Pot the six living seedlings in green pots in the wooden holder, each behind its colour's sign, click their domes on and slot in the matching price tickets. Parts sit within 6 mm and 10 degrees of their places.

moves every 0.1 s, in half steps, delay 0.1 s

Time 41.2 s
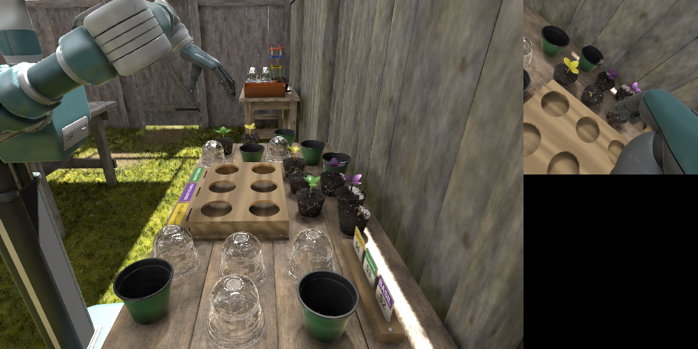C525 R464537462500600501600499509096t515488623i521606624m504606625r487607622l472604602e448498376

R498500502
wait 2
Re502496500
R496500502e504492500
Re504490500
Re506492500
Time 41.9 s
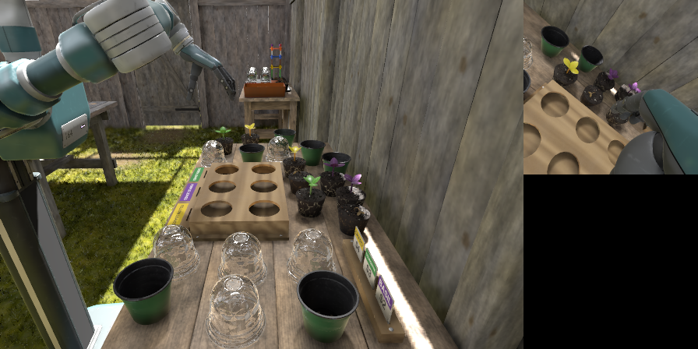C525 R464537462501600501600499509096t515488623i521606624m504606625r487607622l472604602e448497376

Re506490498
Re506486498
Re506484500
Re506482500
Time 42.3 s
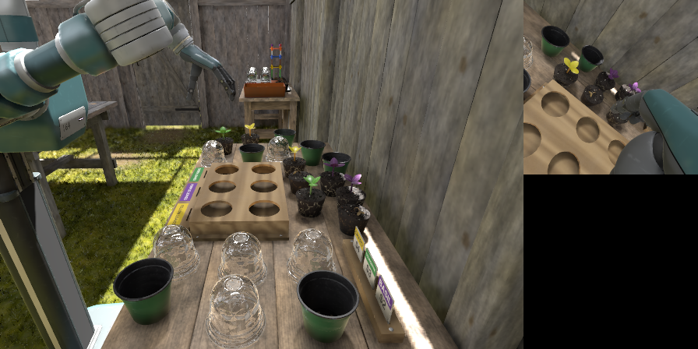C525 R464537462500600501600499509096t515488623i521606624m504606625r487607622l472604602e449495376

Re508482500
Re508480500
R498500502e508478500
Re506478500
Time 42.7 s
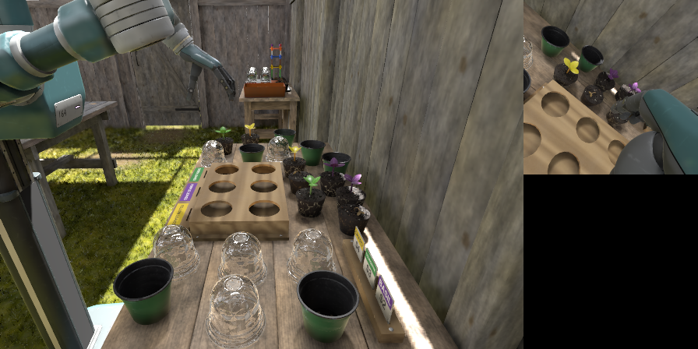C525 R464537462500600501600499509096t515488623i521606624m504606625r487607622l472604602e451491376

Re506480500
Re506482502
Re506480502
Re506480502
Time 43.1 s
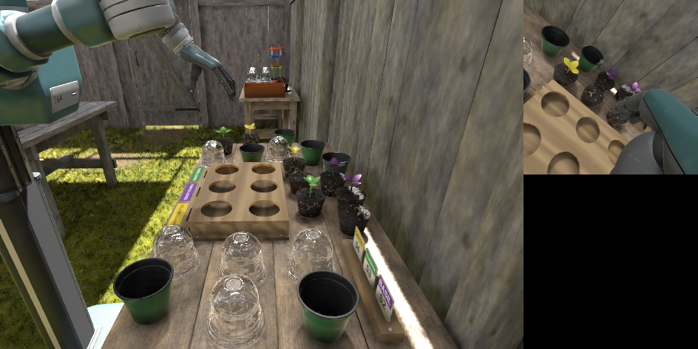C525 R464537462500600501600499509096t515488623i521606624m504606625r487607622l472604602e452486376

Re506480502
Re506480502
Re506480502
Re504478504
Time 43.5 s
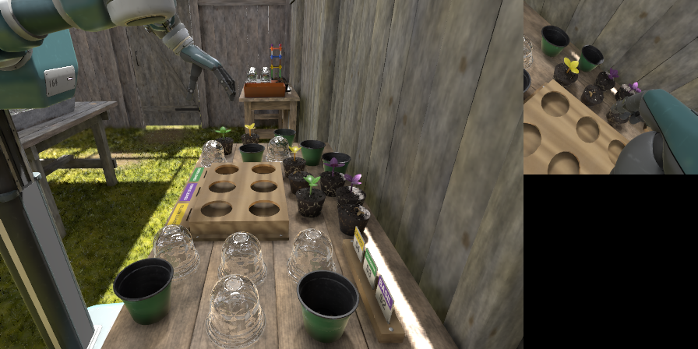C525 R464537462501600501600499509096t515488623i521606624m504606625r487607622l472604602e453482376

Re504480504
R496498502e504480504
Re504482502
R498498502e502484502
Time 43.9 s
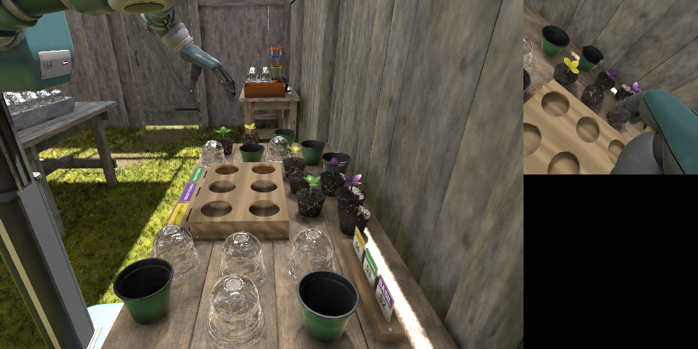C525 R464537462500600501600499509096t515488623i521606624m504606625r487607622l472604602e454478377

Re502488502
hold
Re502490502
hold
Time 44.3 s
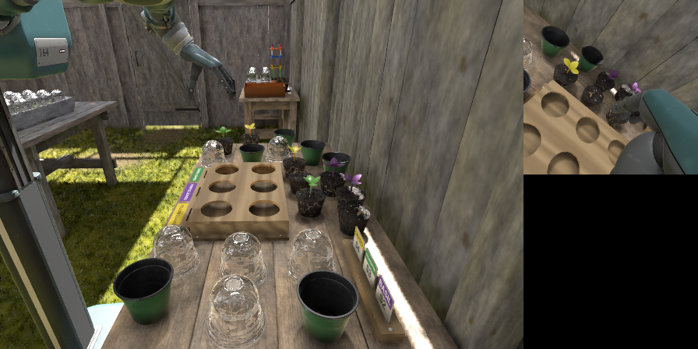C525 R464537462501600501600499509096t515488623i521606624m504606625r487607622l472604602e454475378

R498496502
hold
R498496502
hold
hold
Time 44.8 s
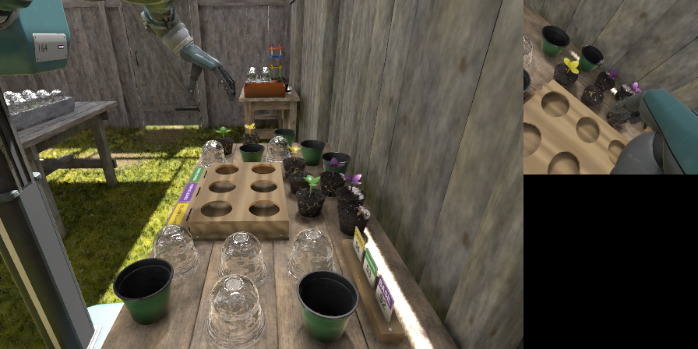C525 R464537462501600501600499510096t515488623i521606624m504606625r487607622l472604602e454474378

hold
R496500502
R492504506502502504500e500500502
R485510513507502512500e500500500
R477516521511504519500e500504504
R469522528515506525500e500506506
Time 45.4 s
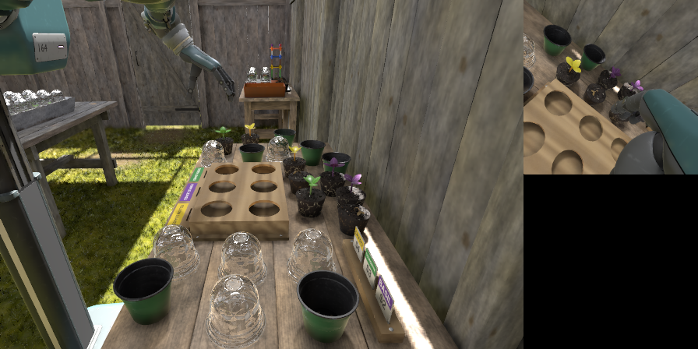C525 R463538463497600503600503509096t515488623i521606624m504606625r487607622l472604602e454474378

R462526536518508533500e500506508
R452528545522512541500e502512506
R447522555529516549500
R441514563533522554500
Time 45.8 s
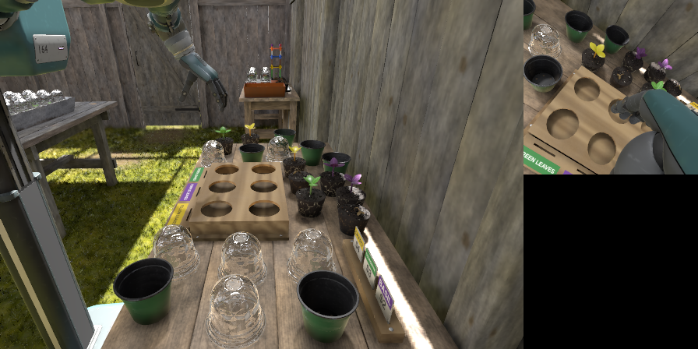C525 R455543470476596515597524505096t515488623i521606624m504606625r487607622l472604602e455475380

R440510569537528562500e502510508
R442494579540534566500e503488516
R453476589542542570500
R463464594544548576500e501520512
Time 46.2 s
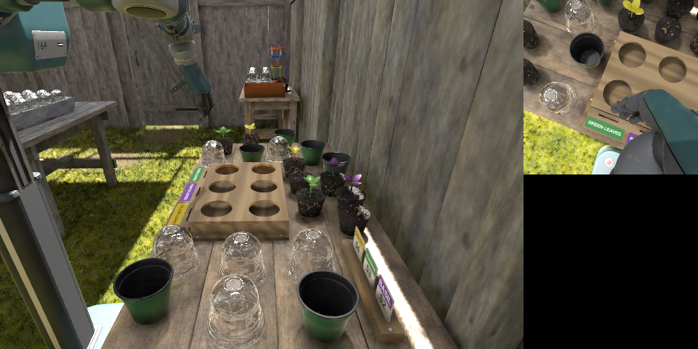C525 R443544484446572544580561499096t515488623i521606624m504606625r487607622l472604602e455479381

R485448597547556582500e501508512
R513436597547564584500e501506514
R541432594547572586500e499530512
R575430584545578586500e499528514
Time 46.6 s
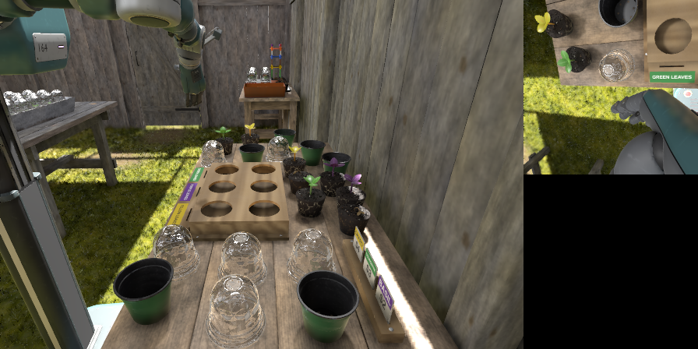C525 R439533505444519581535594502096t515488623i521606624m504606625r487607622l472604602e455483384

R606436568545582588500e499528514
R635452549543588590500e497534512
R652466528541592596500
R651488510542594606500e495540522
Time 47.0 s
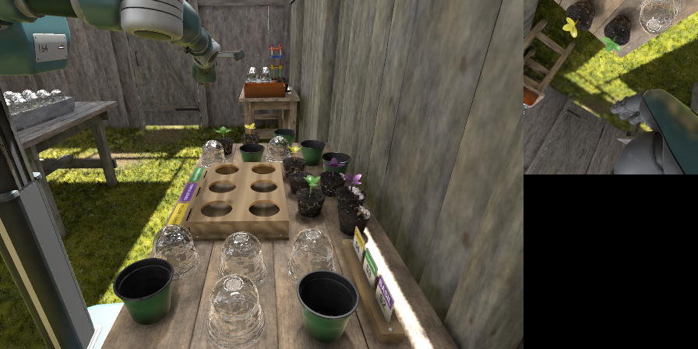C525 R461518519500472596483595528096t515488623i521606624m504606625r487607622l472604602e455488387

R638516494545592620500e491554523
R611544486549588632500e488564529
R575560486553580635500e482568531
R541576488553570631500e480568531
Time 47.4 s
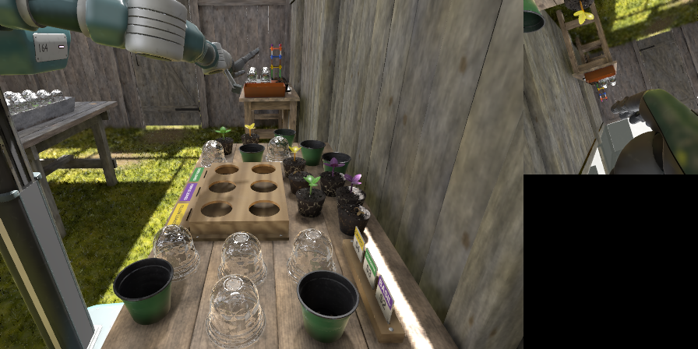C525 R492520518576480561454550574096t515488623i521606624m504606625r487607622l472604602e453497392

R517582489551564623500e478564529
R501588490548560616500e476560529
R488586493544558608500e475554527
R476584493540556600500e475548525
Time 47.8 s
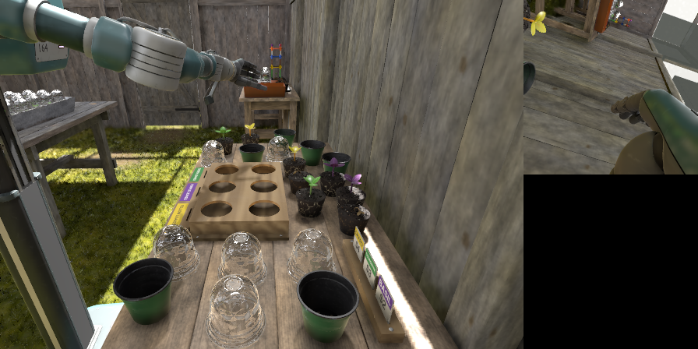C525 R499539514588542524481485597096t515488623i521606624m504606625r487607622l472604602e449510398

R468578494535552590500e475544521
R462568496528546581500e477538519
R462560498524542571500e479534517
R462550500519536559500e483526515
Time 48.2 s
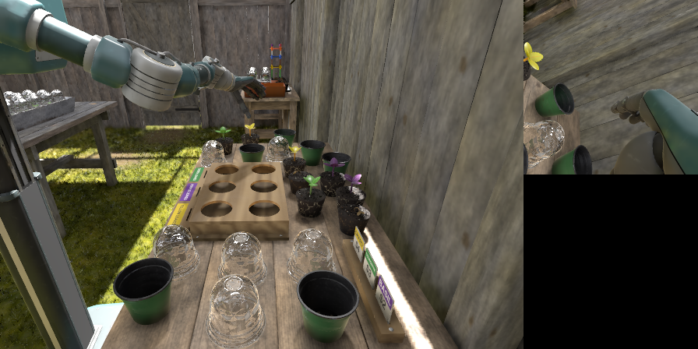C525 R492557512552584513534465587096t515488623i521606624m504606625r487607622l472604602e444519402

R466540500515530549500e485520513
R470530500510524538500e487516511
R478520499506518528500e490512509
R484512501503510516500e494506506
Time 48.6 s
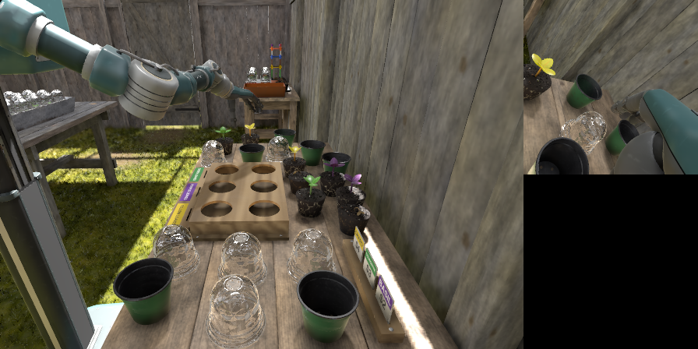C525 R484567512522596515564474573096t515488623i521606624m504606625r487607622l472604602e441524404

R494504500
hold
hold
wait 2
R496496500
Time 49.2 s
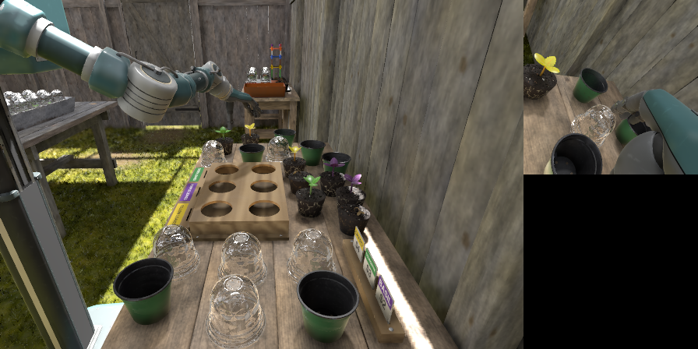C525 R482569512516598516569478569096t515488623i521606624m504606625r487607622l472604602e440525405

hold
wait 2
Rt500499500i500501500
Rt500494498i500507497m500504498r500502499
Rt500486492i500514492m500512493r500508496l500504497
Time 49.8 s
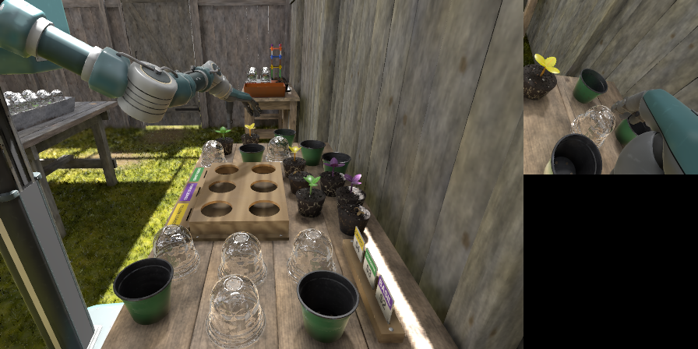C525 R482568512516597516568478569096t515487623i521606624m504607625r487607622l472604602e440525405

Rt502480487i500522485m500515490r500516490l499511492
Rt500483486i500517487m500515488r500517488l499514488
Rt499490492i500511490m500510492l498515487
Rt499496496i500505494m500509493r500507494
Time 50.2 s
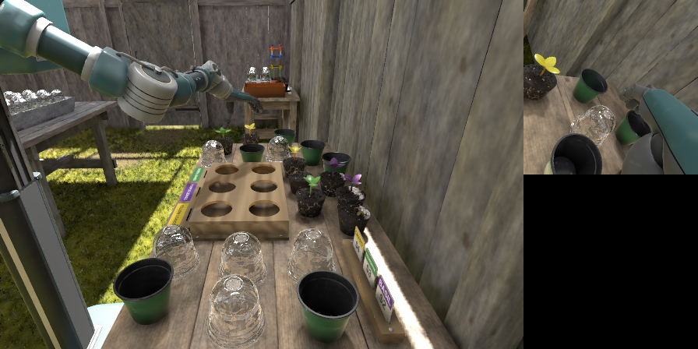C525 R482568512516597516568478569096t516466609i521626611m504624613r487624611l471615594e440525405

Rt500499498i500502497m500505496r500505495
Rl499504495
R496508500t500506505i500493506m500494505r500493506l501494506
R496528500t500512510i500488510m500488510r500489510l502488510e504496502
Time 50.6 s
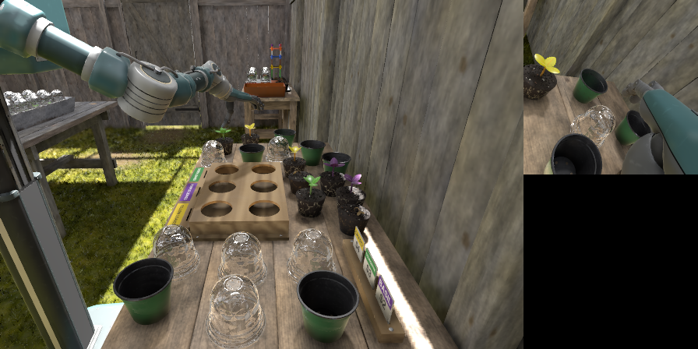C525 R482568512516597516568478569096t515464606i521629607m504630608r487630605l470621588e440525405

R496546500t500511509i500488510m500488510r500488509l501488510e502496504
R500552500t500509506i500488509m500488509r500488508l500489508e496504506
R498552500502500502500i500487508m500488508r500487507l500491505e486516509
R498552500t500504502i500485507m500487506r500488505l500490505e484520509
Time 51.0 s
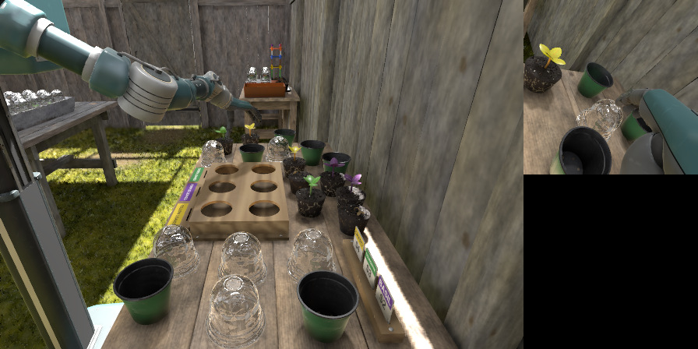C525 R482577512516597516568478569096t515477617i521614620m504615621r487614618l472604603e440525405

R498550500t500504502i500484504m500486503r500488503l500490505e485518511
R498548500500502498500t500506504i500488502m500487501r500490501l500490503e485518513
R498538500t500508504i500491500m500489500r500488500l500488501
R496522500t500510504i500490500m500489500r500488500l500488500
